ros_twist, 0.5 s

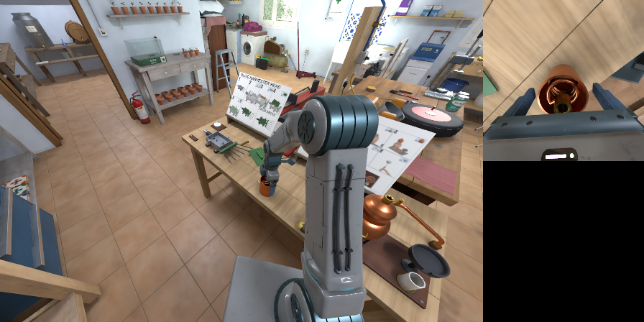R 503 140 64, 0 -1 -100, -95 -32 0, 110. Base. Camera 4 167 690, 70 15 -70, 21 -98 0

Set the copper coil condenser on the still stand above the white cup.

twist: {linear: {x: 0.001, y: 0.001, z: 0.001}, angular: {x: 0.00, y: 0.00, z: 0.00}}
gripper: {position: 0.069}
cmd_vel: {linear: {x: 0.000, y: 0.000}, angular: {z: 0.000}}
